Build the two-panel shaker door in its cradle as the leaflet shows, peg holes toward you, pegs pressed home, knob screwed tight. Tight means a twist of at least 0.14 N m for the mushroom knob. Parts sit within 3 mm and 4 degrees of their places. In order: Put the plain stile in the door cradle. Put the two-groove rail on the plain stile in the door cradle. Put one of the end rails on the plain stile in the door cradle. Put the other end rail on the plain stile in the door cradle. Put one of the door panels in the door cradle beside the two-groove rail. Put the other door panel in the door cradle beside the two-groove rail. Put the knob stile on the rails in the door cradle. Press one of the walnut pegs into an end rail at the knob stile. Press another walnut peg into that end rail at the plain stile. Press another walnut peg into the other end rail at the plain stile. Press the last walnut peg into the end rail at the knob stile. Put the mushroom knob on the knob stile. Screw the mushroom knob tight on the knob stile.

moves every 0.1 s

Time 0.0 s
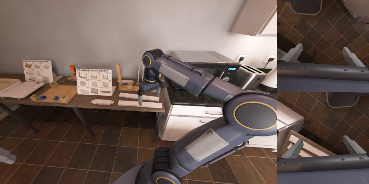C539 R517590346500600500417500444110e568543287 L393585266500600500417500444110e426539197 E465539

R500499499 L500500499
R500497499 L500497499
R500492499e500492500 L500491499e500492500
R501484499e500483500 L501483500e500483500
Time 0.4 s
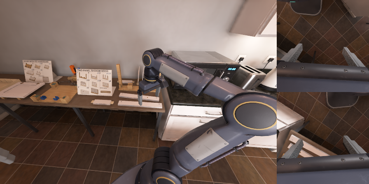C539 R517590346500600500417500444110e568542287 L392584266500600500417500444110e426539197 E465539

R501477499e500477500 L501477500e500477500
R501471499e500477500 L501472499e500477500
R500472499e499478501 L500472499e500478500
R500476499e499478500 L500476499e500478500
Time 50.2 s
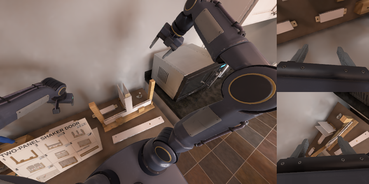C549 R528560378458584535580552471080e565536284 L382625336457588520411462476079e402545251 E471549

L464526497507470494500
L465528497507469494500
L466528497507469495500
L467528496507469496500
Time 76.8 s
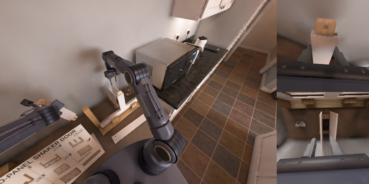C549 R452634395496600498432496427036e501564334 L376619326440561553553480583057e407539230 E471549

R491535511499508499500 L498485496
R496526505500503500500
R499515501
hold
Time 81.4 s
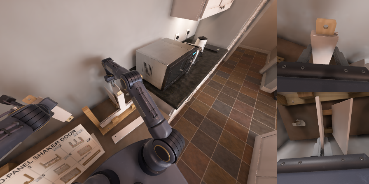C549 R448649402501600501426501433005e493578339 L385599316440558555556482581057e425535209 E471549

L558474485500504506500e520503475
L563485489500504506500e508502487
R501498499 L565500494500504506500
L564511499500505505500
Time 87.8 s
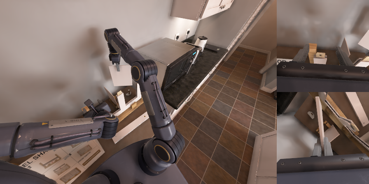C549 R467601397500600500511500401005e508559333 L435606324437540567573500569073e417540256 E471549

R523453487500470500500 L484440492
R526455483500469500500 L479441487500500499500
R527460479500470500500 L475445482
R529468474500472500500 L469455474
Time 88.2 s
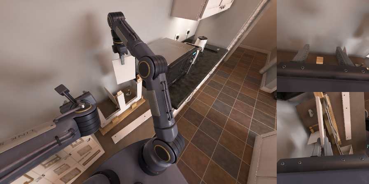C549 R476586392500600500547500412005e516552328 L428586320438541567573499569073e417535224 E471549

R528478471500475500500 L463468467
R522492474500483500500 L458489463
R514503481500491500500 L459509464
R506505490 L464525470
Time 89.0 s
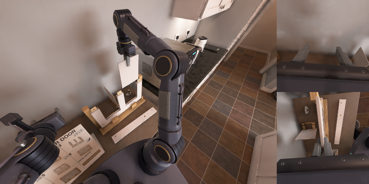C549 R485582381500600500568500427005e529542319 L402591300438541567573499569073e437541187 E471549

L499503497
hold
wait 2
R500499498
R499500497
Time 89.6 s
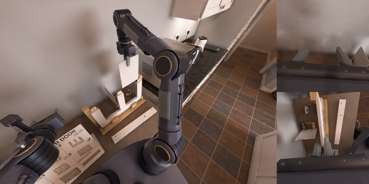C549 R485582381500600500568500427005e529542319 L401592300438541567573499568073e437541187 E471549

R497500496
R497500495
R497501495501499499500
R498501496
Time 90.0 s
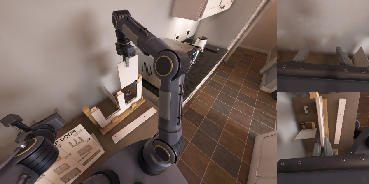C549 R484582380500600500568500427005e529542318 L401592300438541567573499568073e437541187 E471549

R498502497500500500500
R499503497e498498497
R500504498
R500504498
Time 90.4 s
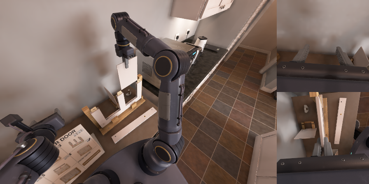C549 R483584379500600500569500427005e528541317 L401592300438541567573499568073e437541187 E471549

R501505499
R501505499
R501504499
R501505499
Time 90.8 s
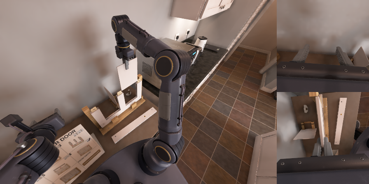C549 R483587379500600500569500427005e529541317 L401592300438541567573499568073e437541187 E471549

R500505499
R500505499
R501504499
R501504499
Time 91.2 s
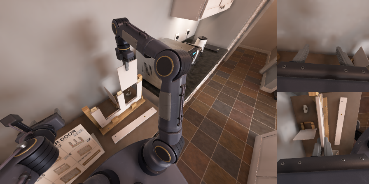C549 R483589379500600500569499427005e529541317 L401592300438541567573499568073e437541187 E471549

R501504499
R501505499
R501505498
R500505498
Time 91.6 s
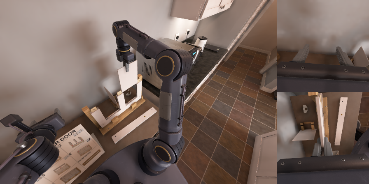C549 R483591379500600500569500427005e530541317 L401592300438541567573499568073e437541187 E471549

R500504499
R500505499
R501505499
R501504499
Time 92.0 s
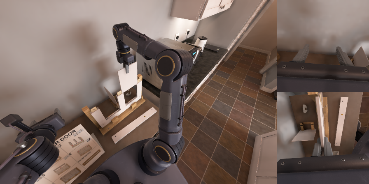C549 R483594379500600500569500427005e530541317 L401592300438541567573499568073e437541187 E471549

R501503499
R501503499
hold
hold
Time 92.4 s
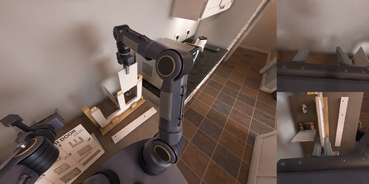C549 R483596379500600500569500427005e530541317 L401592300438541567573499568073e437541187 E471549

hold
R500508498
R500519499
R501531499
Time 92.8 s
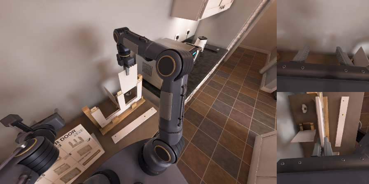C549 R483599379500600500569500427005e530541317 L401592300438541567573499568073e437541187 E471549

R501538499
R501542499
R501543499
R501543499
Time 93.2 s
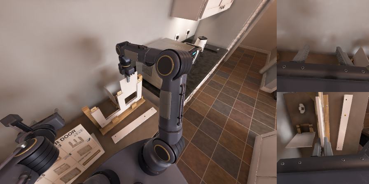C549 R483616379500600500569500427005e530542319 L401592300438541567573499568073e437541187 E471549

R501542499
R501539499
R501533499
R501525499
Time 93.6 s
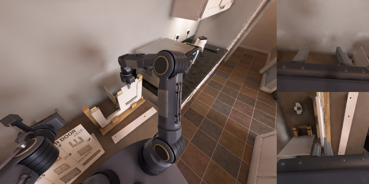C549 R483633379500600500569500427005e529545323 L401592300438541567573499568073e437541187 E471549

R501519499
R501514499
R501511499
R501506499
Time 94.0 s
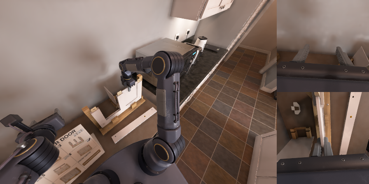C549 R483640379500600500569500427005e528546325 L401592300438541567573499568073e437541187 E471549

R501505499
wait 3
R500499499500500500523
hold
hold
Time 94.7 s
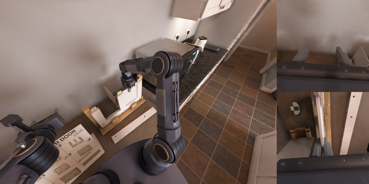C549 R483641379500600500568500427005e527546325 L401592300438541567573499568073e437541187 E471549

hold
hold
R501499499
hold
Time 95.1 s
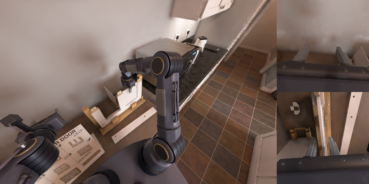C549 R483641379500600500569500427028e527546325 L401592300438541567573499568073e437541187 E471549

R501497499
R500489499
R500479499
R500469499
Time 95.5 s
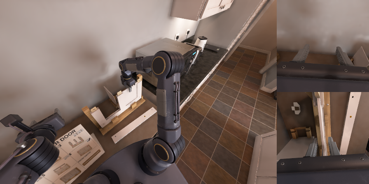C549 R483637379500600500569500427028e528545324 L401592300438541567573499568073e437541187 E471549

R498465499500501500508
R487469500500509500500
R475477502501518499500 L500500499
R467486504501525499500
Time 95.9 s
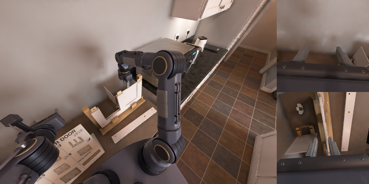C549 R478625380501600500559500419029e526544322 L401592300438541567573499568073e437541187 E471549

R466493505501529499500
R465500506501532500500e464511504
R466505507502532500500
R468509507502532500500
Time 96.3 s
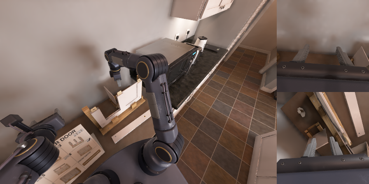C549 R464625383502600501519501402036e512549324 L401593300438541567573499568073e437541187 E471549

R469512507502532500500
R470516507502532500500
R471518506502531500500
R473521505502532500500
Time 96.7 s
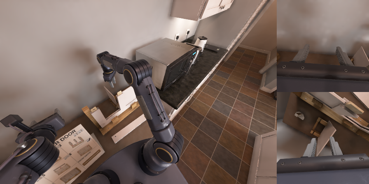C549 R451631386503600503475503403036e500557326 L401593300438541567573499568073e437541187 E471549

R474523504503532500500
R477524504503531500500
R478525504503529501500
R483522503502521501500
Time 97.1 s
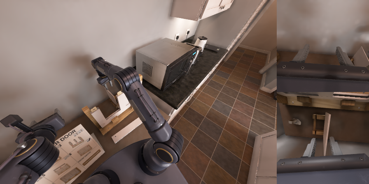C549 R441641388505600504436507424036e489567328 L401593300438541567573499568073e437541187 E471549

R489519502501513501500
R495512500
R499504500501502500500
hold
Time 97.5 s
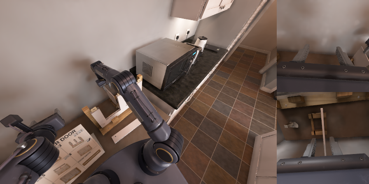C549 R438646388505600505427507432036e485571328 L401593300438541567573499568073e437541187 E471549

hold
R501505499
R501511499
R501517499
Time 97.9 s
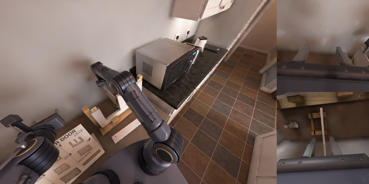C549 R437648388506600505427508432036e485572329 L401593300438541567573499568073e437541187 E471549

R501519500
R501521499
R501521499
R501518499
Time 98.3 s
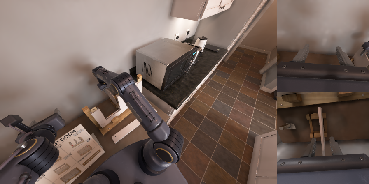C549 R437657388506600505427508432036e484575330 L401593300438541567573499568073e437541187 E471549

R501514500
R501508499
hold
hold
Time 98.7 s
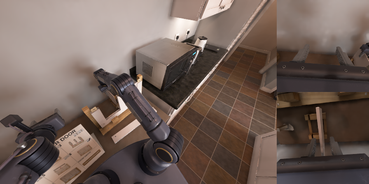C549 R437661388506600505427508432036e483576330 L401593300438541567573499568073e437541187 E471549

R501498500500500500464
hold
hold
hold
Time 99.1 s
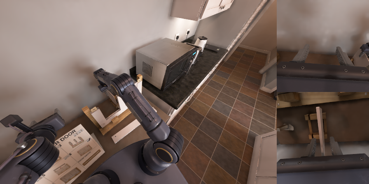C549 R437661388506600505427508432034e483576330 L401593300438541567573499568073e437541187 E471549

hold
hold
hold
hold
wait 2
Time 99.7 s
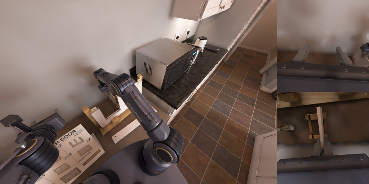C549 R437661389506600505427508432005e483576330 L401593300438541567573499568073e437541187 E471549

R501489499
R501478499
R501467499
R502462498500498500500
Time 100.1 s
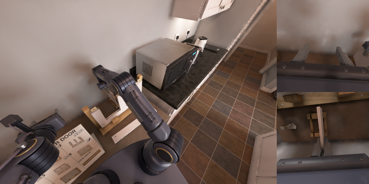C549 R437652388506600505427508432005e484573329 L401593300438541567573499568073e437541187 E471549

R502454495499491500500
R503450491498483500500
R503449488498477500500
R504450488498474500500
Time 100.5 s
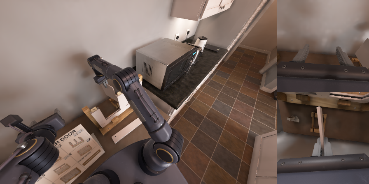C549 R438635386505600504442506419005e489565327 L401593300438541567573499568073e437541187 E471549

R504450488498472500500
R505450488498471500500
R504451488498471500500
R504451488498471500500
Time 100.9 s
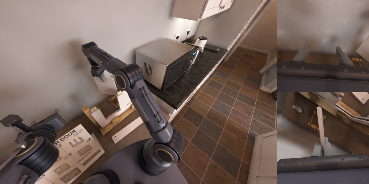C549 R439612380503600503485503401005e493559324 L401593300438541567573499568073e437541187 E471549

R506452486498471500500
R508456481498472500500
R510462472498472501500
R512469464499472501500
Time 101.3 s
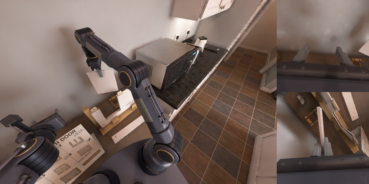C549 R442595371502600501525501403005e498553321 L401593300438541567573499568073e437541187 E471549

R513473459499472501500
R514474457499472500500
R512476459498474500500e523480479
R511479462499477501500e520483481
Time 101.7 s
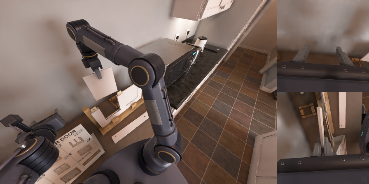C549 R447585355501600500560500420005e508543312 L401593300438541567573499568073e437541187 E471549

R508485469499485501500
R506490475499492500500
R503494486
R502497495500499500500
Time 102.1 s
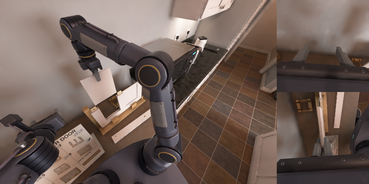C549 R448582347500600499568499427005e514539307 L401592300438541567573499568073e437541187 E471549

hold
hold
hold
R501500499
R501502499
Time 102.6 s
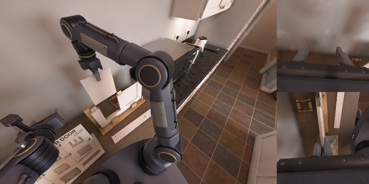C549 R449582347500600499568499427005e514539307 L401592300438541567573499568073e437541187 E471549

R502504498
R502504499
R502504499
R501504499
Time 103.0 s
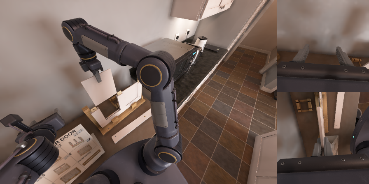C549 R449584346500600499568499427005e515538307 L401592300438541567573499568073e437541187 E471549

R501505499
R501505499
R501505499
R501504499
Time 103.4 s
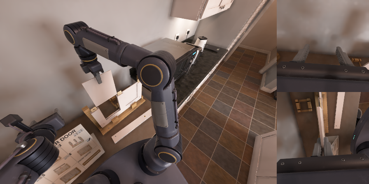C549 R449586346500600499568499427005e515538307 L401592300438541567573499568073e437541187 E471549

R501505499
R501505499
R501505499
R501504499
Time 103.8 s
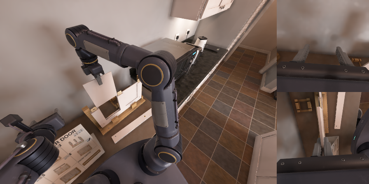C549 R449589346500600499568499427005e515538307 L401592300438541567573499568073e437541187 E471549

R501505499
R501505499
R502505499
R502504499
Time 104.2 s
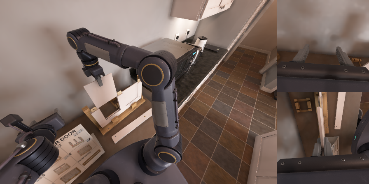C549 R449591346500600499568499427005e516538307 L401592300438541567573499568073e437541187 E471549

R501504499
R501505499
R501506499
R501499500
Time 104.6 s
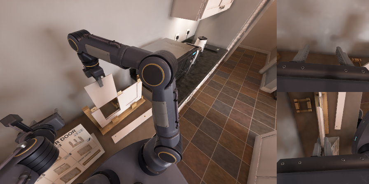C549 R449592346500600500568500427005e516538307 L401592300438541567573499568073e437541188 E471549

hold
R501499500
hold
hold
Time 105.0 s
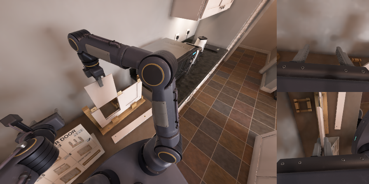C549 R449592346500600499568499427005e516538307 L401592300438541567573499568073e437541187 E471549

hold
R501494500
R501491500
R501492499
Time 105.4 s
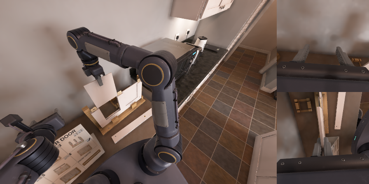C549 R449590347500600499568499427005e516538307 L401592300438541567573499568073e437541187 E471549

hold
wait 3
R501500500
R500502501
R500503501
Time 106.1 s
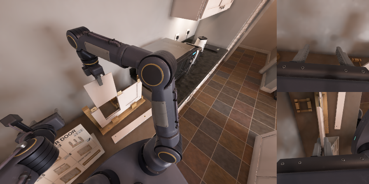C549 R449590347500600499568499427005e515538307 L401592300438541567573499568073e437541187 E471549

R500504500
R501504499
R501504499
R501504499
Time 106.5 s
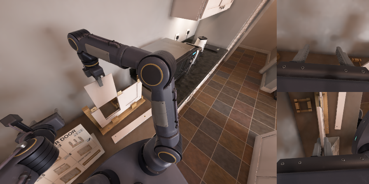C549 R448592347500600499568499427005e515538307 L401592300438541567573499568073e437541187 E471549

R501504499
R501504499
R501503499
R501503499
